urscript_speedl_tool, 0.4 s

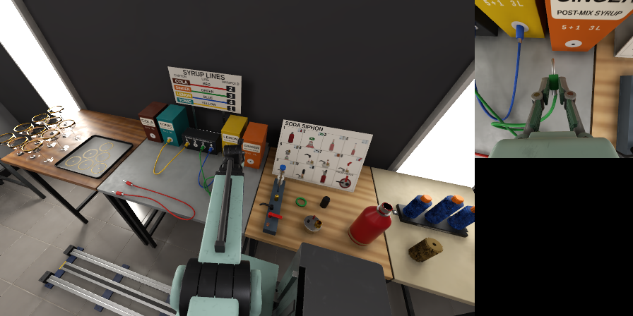R 6 756 701, 10 86 49, 98 1 -22, 16. Base. Head -73 45. Camera 857, 0 71 71, 100 0 0

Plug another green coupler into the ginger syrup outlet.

speedl(in_tool([0.005, 0.056, 0.082, -0.03, -0.01, 0.08]), a=5)
rq_move(255)
set_base([0.000, 0.000, 0.000])
set_head([0.00, 0.00])
